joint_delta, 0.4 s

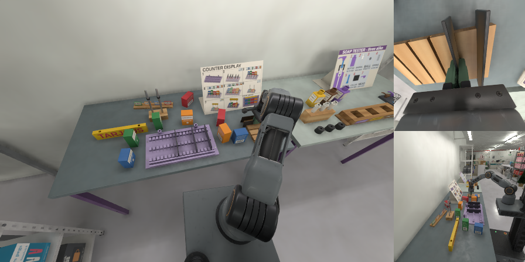R joints 30 56 70 0 54 -125, 554 -288 41, 0 1 -100, 100 7 0, 3. Torso joints 549. Base. Camera 14 157 709, 61 -8 -79, -13 -99 0

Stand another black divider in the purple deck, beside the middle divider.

R495427511499561513497
